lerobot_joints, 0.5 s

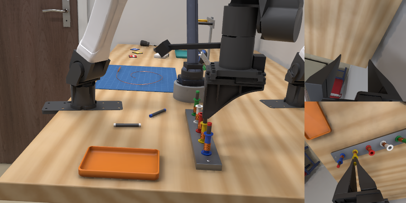R joints 47 25 85 70 89 -26, 308 -57 74, 0 2 -100, -96 29 0, 7. L joints 0 25 73 81 89 -4, 400 296 125, 1 -3 -100, 8 100 -2, 75. Camera 842 -249 281, -93 15 -32, 15 99 4
{"right_j1.pos": 47.2, "right_j2.pos": 24.8, "right_j3.pos": 84.7, "right_j4.pos": 69.5, "right_j5.pos": 89.2, "right_j6.pos": -26.0, "right_grip.pos": 9, "left_j1.pos": 0.5, "left_j2.pos": 24.9, "left_j3.pos": 73.2, "left_j4.pos": 81.5, "left_j5.pos": 88.5, "left_j6.pos": -4.3, "left_grip.pos": 100}

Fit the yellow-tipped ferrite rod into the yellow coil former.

{"right_j1.pos": 47.2, "right_j2.pos": 25.6, "right_j3.pos": 86.0, "right_j4.pos": 68.0, "right_j5.pos": 89.2, "right_j6.pos": -26.0, "right_grip.pos": 32, "left_j1.pos": 0.5, "left_j2.pos": 24.9, "left_j3.pos": 73.2, "left_j4.pos": 81.5, "left_j5.pos": 88.5, "left_j6.pos": -4.3, "left_grip.pos": 100}
